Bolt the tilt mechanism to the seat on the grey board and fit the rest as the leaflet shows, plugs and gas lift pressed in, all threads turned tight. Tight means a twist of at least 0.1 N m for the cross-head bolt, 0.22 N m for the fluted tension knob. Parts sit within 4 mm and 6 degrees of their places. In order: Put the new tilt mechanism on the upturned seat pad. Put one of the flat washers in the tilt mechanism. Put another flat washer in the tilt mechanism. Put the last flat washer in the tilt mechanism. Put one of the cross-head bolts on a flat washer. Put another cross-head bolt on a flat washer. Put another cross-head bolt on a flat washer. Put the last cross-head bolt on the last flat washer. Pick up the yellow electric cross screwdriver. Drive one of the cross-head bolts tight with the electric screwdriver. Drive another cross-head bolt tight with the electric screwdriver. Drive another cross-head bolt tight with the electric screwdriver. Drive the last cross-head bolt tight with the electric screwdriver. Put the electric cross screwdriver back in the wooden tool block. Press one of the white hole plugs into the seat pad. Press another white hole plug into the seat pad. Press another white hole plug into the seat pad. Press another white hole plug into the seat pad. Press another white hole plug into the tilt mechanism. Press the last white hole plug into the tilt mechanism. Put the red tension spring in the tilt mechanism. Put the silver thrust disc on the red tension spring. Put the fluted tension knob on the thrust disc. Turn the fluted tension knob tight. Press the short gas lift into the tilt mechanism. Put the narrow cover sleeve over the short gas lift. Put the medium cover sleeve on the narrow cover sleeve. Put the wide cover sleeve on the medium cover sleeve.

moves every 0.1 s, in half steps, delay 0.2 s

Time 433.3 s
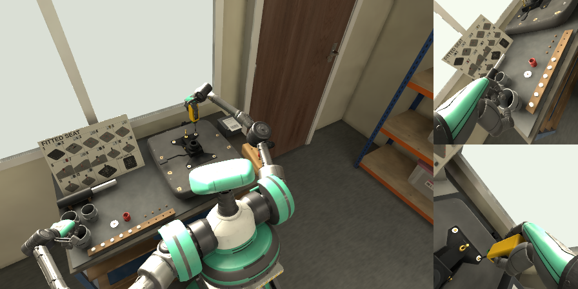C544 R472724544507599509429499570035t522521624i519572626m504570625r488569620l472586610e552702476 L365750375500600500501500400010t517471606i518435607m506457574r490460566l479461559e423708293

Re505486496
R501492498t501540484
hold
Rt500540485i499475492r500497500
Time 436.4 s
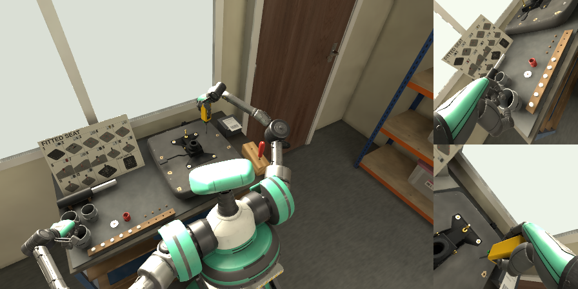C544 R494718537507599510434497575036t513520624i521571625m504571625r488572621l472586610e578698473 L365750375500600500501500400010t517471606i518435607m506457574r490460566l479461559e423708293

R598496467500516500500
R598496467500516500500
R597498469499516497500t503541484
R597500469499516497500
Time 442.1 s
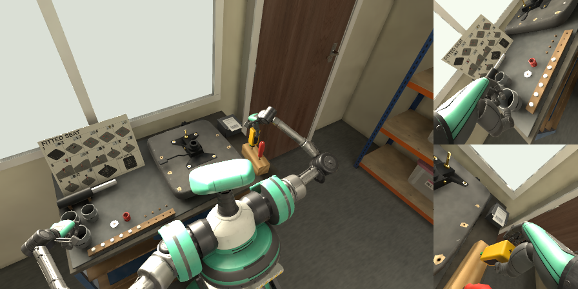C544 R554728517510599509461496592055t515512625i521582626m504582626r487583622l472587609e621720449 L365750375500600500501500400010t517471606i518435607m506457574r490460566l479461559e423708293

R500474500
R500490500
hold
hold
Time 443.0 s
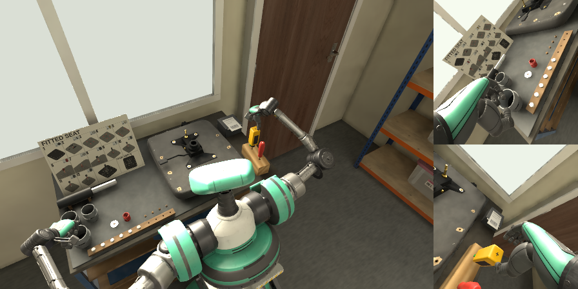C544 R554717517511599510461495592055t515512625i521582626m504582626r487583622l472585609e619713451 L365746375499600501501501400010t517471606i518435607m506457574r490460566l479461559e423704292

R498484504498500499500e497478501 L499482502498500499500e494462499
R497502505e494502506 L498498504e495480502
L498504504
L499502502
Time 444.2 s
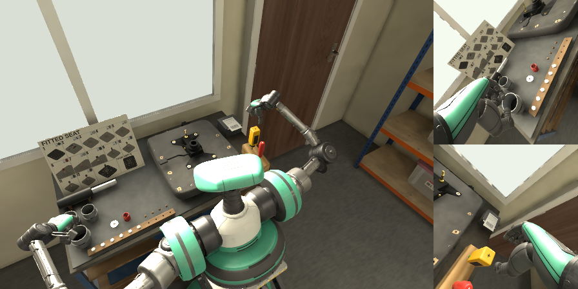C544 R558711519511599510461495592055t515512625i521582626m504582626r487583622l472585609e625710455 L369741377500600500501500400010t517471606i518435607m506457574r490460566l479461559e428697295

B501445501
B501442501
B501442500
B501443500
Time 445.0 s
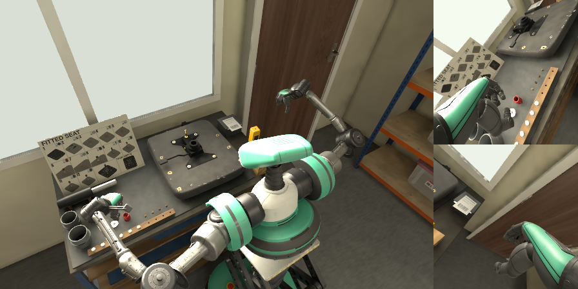C544 R598712545511599510461495592055t515512625i521582626m504582626r487583622l472585609e664710480 L410740402499600500501500400010t517471606i518435607m506457574r490460566l479461559e468697320

R495496497 B500483500
hold
hold
hold
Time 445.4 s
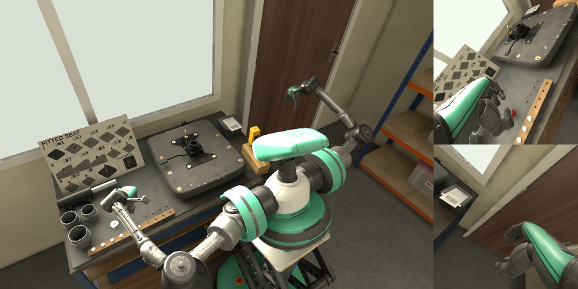C544 R607712550510599509461495592055t515512625i521582626m504582626r487583622l472585609e672710484 L419740407499600500501500400010t517471606i518435607m506457574r490460566l479461559e475697324

hold
hold
hold
hold
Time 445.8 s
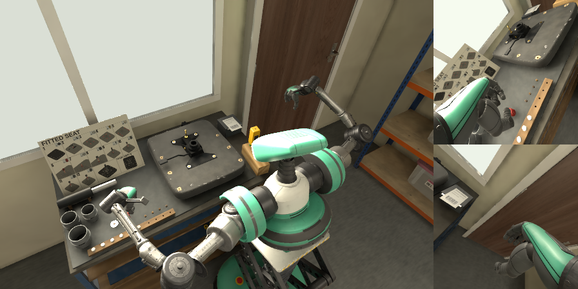C544 R606711549511599510461495592055t515512625i521582626m504582626r487583622l472585609e671710484 L418740407500600500501500400010t517471606i518435607m506457574r490460566l479461559e475697324

hold
L497502494
L494510490
L492542489502502501500
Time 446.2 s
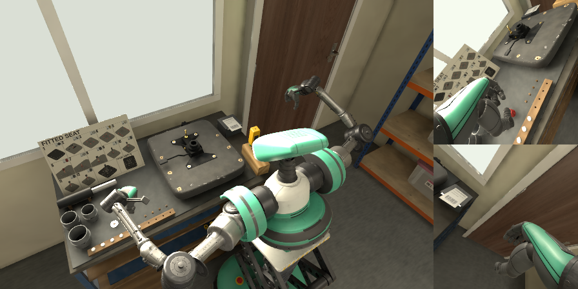C544 R607711550511599510461495592055t515512625i521582626m504582626r487583622l472585609e671710484 L418740407499600500501500400010t517471606i518435607m506457574r490460566l479461559e475697324

L492576489504504500500
L494596490504504500500
L497598494503504499500
L497596496503504499500
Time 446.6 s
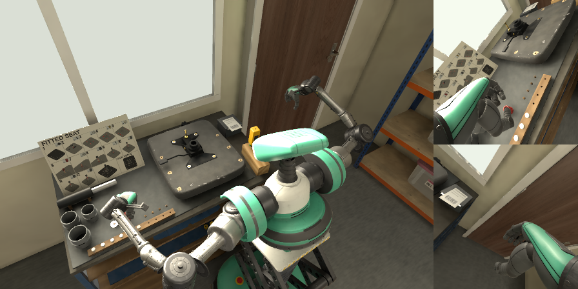C544 R607711550511599510461495592055t515512625i521582626m504582626r487583622l472585609e671710484 L416755404499600502499502400010t517471606i518435607m506457574r490460566l479461559e475699323

L497592496502504501500
L499574497
L499552497
L501526498502500501500
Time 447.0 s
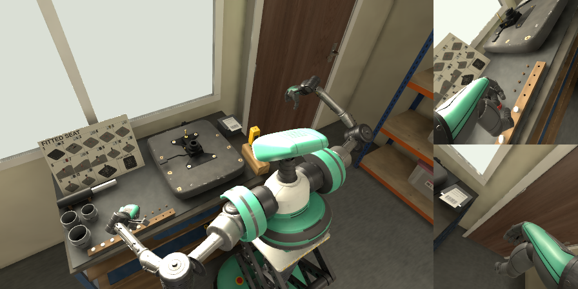C544 R607711550511599510461495592055t515512625i521582626m504582626r487583622l472585609e671710484 L416772404500600504496504400010t517471606i518435607m506457574r490460566l479461559e472702325

hold
L500500500
hold
L500502500
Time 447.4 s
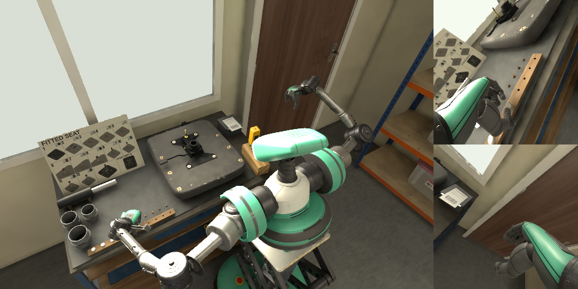C544 R607711550511599510461495592055t515512625i521582626m504582626r487583622l472585609e671710484 L416777403500600505496505400010t517471606i518435607m506457574r490460566l479461559e472703325

L500512500
L500522500
L500516500
L500506500t500497500i500502500
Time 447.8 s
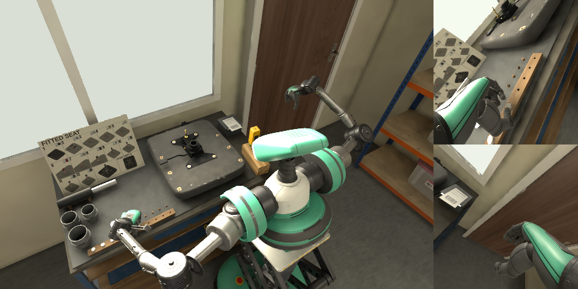C544 R607711550511599510461495592055t515512625i521582626m504582626r487583622l472585609e671710484 L416779404500600504496504400010t517471606i518435607m506457574r490460566l479461559e471704326

L502500501t500495500i500504500
Li500504500
Li500505500
Li500505500
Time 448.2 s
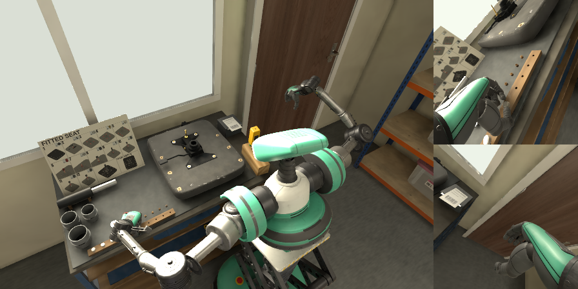C544 R607711550511599510461495592055t515512625i521582626m504582626r487583622l472585609e671710484 L416781404500600504496504400005t517467606i518437608m506457574r490460566l479461559e471704326

Lt500503500i500501500
Lt500500499i500502499
Lt501498498i501502498m500500498r500500498l500500498
Lt501496498i501504498m500500497r500500497
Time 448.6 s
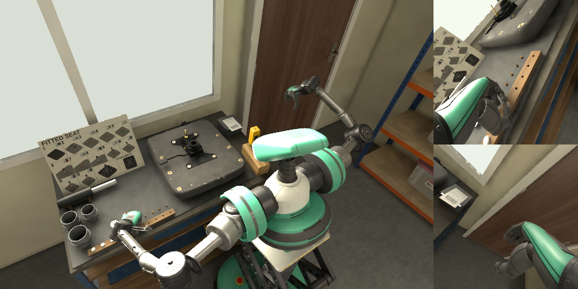C544 R607711550511599510461495592055t515512625i521582626m504582626r487583622l472585609e671710484 L416781404500600504496504400004t517468607i518440608m506457574r490460566l479461559e471704326

Lm500500497l500500497
Lt500496498i500505498m500500497r500500497
L500496500t500495498i501506498m500500497r500500497l500500498
L502484501m500500497l501499498
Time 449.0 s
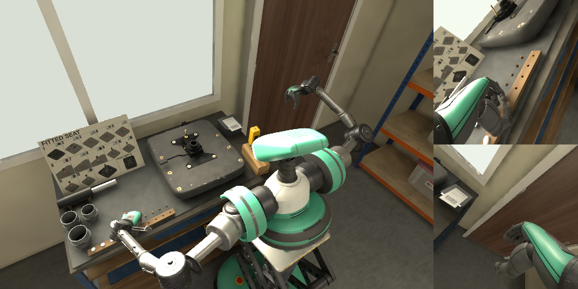C544 R607711550511599510461495592055t515512625i521582626m504582626r487583622l472585609e671710484 L416781404500600504496504400003t518467606i518440608m506457570r490460563l479461556e471704326

L507468504t500494497i501507497m500500497r500500497l501499498
L528452520
L550444537t500493497i501507496m500500497r500499497l500500498
L566448550500502500500
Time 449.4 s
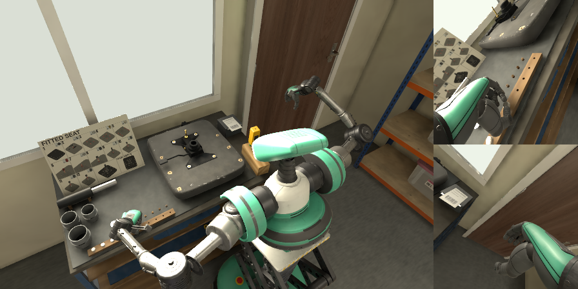C544 R607711550511599510461495592055t515512625i521582626m504582626r487583622l472585609e671710484 L417776405500600504497504400003t518467606i518441608m506457567r490460560l479460554e473702325

L574454557
L579462559500502500500t501495498i501505498m500499498r499499498l500499498
L583470561t501497498i501504498m500498499r499499499l500499499
L583474564m500499501r499499500l500499500
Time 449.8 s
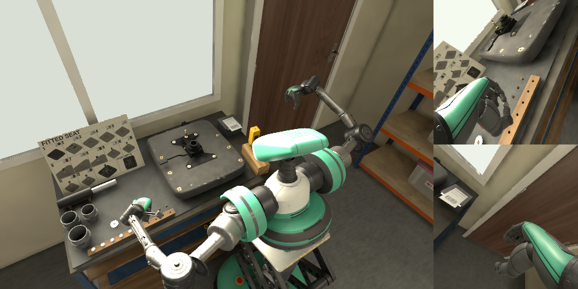C544 R607711550511599510461495592055t515512625i521582626m504582626r487583622l472585609e671710484 L434765417499600504495504400003t517467607i518441608m506457564r490459557l479460552e475697323

L583478564r500500502l500500501
L583482564501502498500m500501502l500500501
L585484565
L585486565e465516531
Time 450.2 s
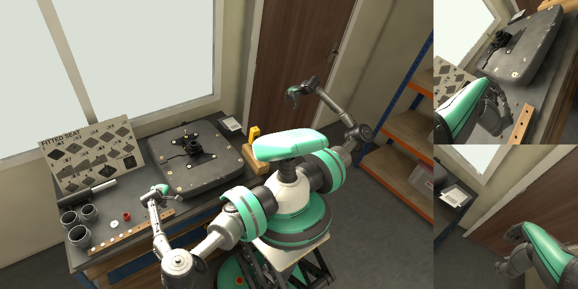C544 R607711550511599510461495592055t515512625i521582626m504582626r487583622l472585609e671710484 L450760429499600504495504400004t518467607i519441608m506456565r490458558l478459552e473695326

L586490563500502500500e456530538
L586492563
L585492565
L585496565
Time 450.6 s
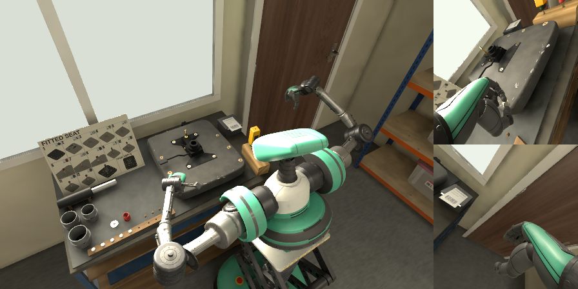C544 R607711550511599510461495592055t515512625i521582626m504582626r487583622l472585609e671710484 L469758443499600503493503400004t518467607i519441608m506456566r490458558l478459553e463701335

L585496565503500499500
L585498565
L585500565e470586625
L586502563500502500500
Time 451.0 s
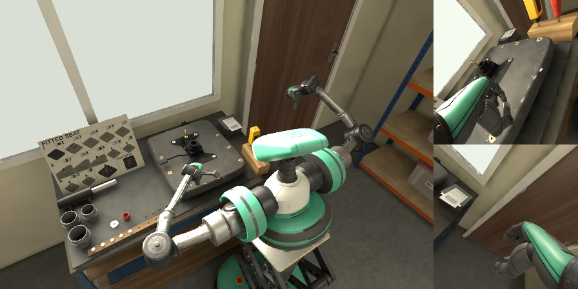C544 R607711550511599510461495592055t515512625i521582626m504582626r487583622l472585609e671710484 L487757457499600504493504400004t518467607i519441608m506456566r490458558l478459553e452718355

L588502564
L588504564
L588506564500502500500
L586508563t499496498m500500501l501501501
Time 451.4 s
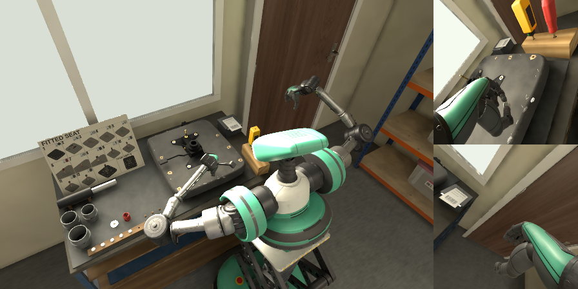C544 R607711550511599510461495592055t515512625i521582626m504582626r487583622l472585609e671710484 L506757471499600504492504400004t518467607i519441608m506456566r490458558l478459553e452733384

L586510563e541520612
L586512563t500495498i501505498m500499499r500499499l501500500
L582512559i501506497m500499498l500499499
L567512548503502499500t501494497r500499498l500499498
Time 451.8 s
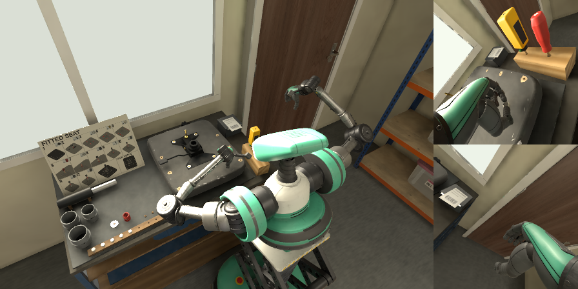C544 R607711550511599510461495592055t515512625i521582626m504582626r487583622l472585609e671710484 L524759485499600503491503400003t517467607i519441608m506456566r490458559l479460553e461739409

L549510536t501493497i501507496m500500498
L526506519
Lt500494497i501506497r500499499
L498500499500500500500t500496498i501504498
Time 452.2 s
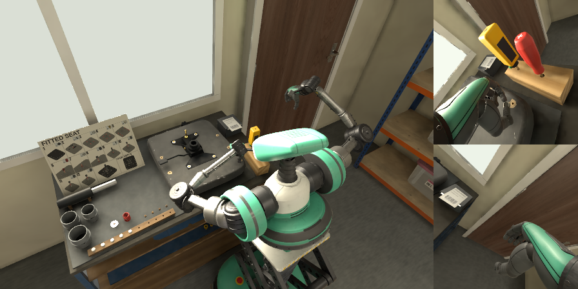C544 R607711550511599510461495592055t515512625i521582626m504582626r487583622l472585609e671710484 L537762494499600504491504401004t517467607i518441608m506455564r490457557l478459552e469741420

Lt500497498m500500501r500500501
Lm500500502l500500501
L500500500498500492500t500496498i500504498
L498502499494500485500
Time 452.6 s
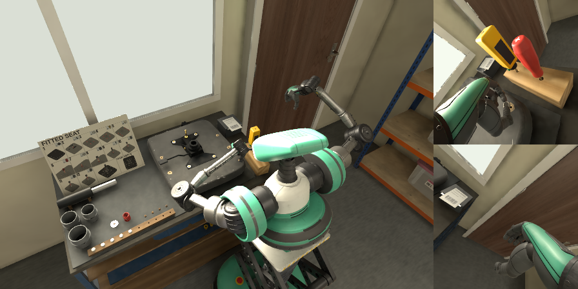C544 R607711550511599510461495592055t515512625i521582626m504582626r487583622l472585609e671710484 L537762494499600504491504401004t517467607i519441608m506455564r490457557l478459551e469741420

L496502498494500483500
L498502499494500483500
L498502499494500483500
L498502499494500485500
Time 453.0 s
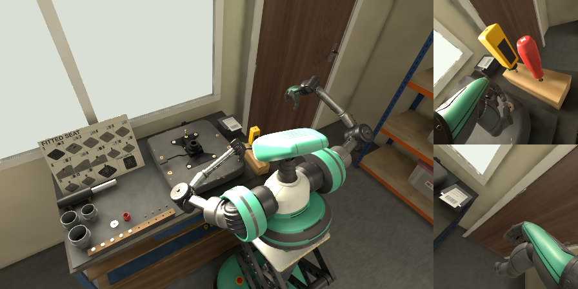C544 R607711550511599510461495592055t515512625i521582626m504582626r487583622l472585609e671710484 L537762494509600500491501400004t517467607i518441608m506455565r490457558l478459552e468743418

L498504499
L501508498499500497500
L501510498
L500508500
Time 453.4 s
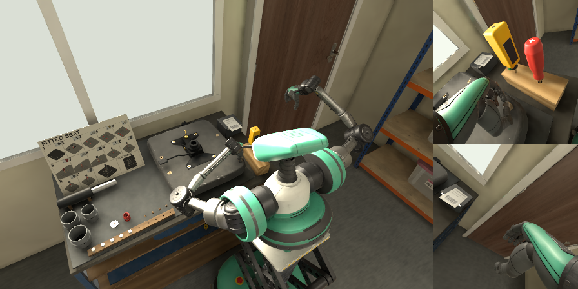C544 R607711550511599510461495592055t515512625i521582626m504582626r487583622l472585609e671710484 L537763494517598497491498400004t517467607i518441608m506455565r490457558l478459552e467744416

L500510500i501505497
L500498500t500494498i501507497m500500499r500500499
Lm500500498l501500499
L501494498t501494497i501506497
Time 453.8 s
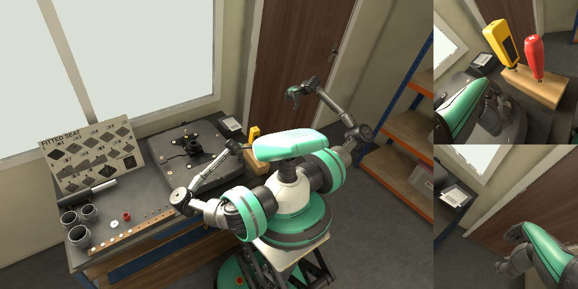C544 R607711550511599510461495592055t515512625i521582626m504582626r487583622l472585609e671710484 L537765494517598497491498400004t517467607i518441608m506455565r490457558l478459552e468745416

Lr499500499l500500499
hold
hold
L501492498
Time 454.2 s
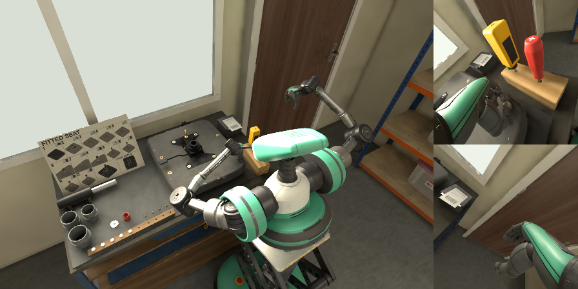C544 R607711550511599510461495592055t515512625i521582626m504582626r487583622l472585609e671710484 L537764494517598497491498400004t517467607i518442608m506455563r490457557l478459551e468745416

L501486498
L500488500
hold
hold
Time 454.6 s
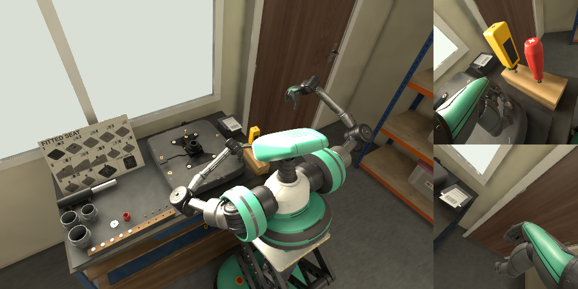C544 R607711550511599510461495592055t515512625i521582626m504582626r487583622l472585609e671710484 L538762494517598497491498400004t517467607i518442608m506455563r489457556l478459551e468744416

hold
L501500498
L501504498
L501508498
L500510500
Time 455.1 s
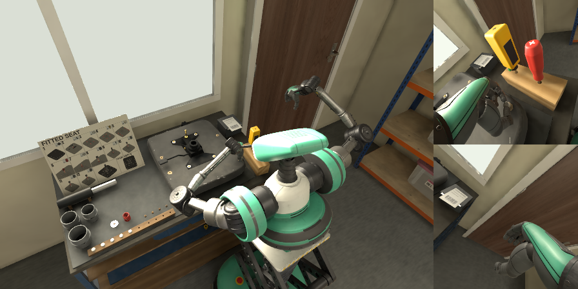C544 R607711550511599510461495592055t515512625i521582626m504582626r487583622l472585609e671710484 L538762494517598497491498400004t517467607i518442608m506455563r489457556l478459551e468744416

L500510500
L500510500
L501512498
L500498500t500492496i501507497
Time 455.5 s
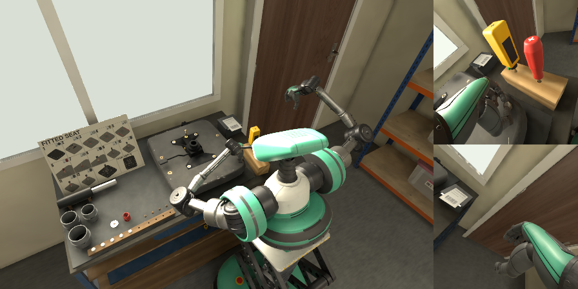C544 R607711550511599510461495592055t515512625i521582626m504582626r487583622l472585609e671709484 L538764494517598497491499400004t517467607i518441608m506455563r489457556l478459551e468745416

hold
hold
hold
Lt501493497
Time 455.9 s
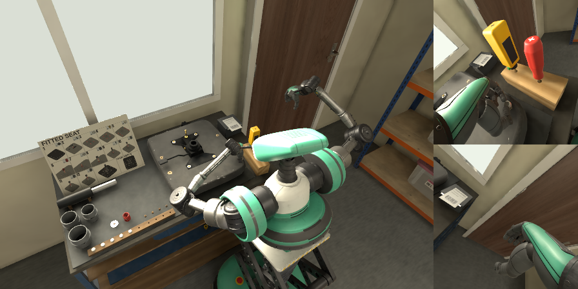C544 R607712550511599510461495592055t515512625i521582626m504582626r487583622l472585609e671710484 L538764494517598497491498400003t517467606i518441608m506455563r489457556l478459551e468745416

hold
L501498498t501494498i501506497m500499499r500499499
L501490498t501496498i501504498r500499500
L500484500m500500501r500500501
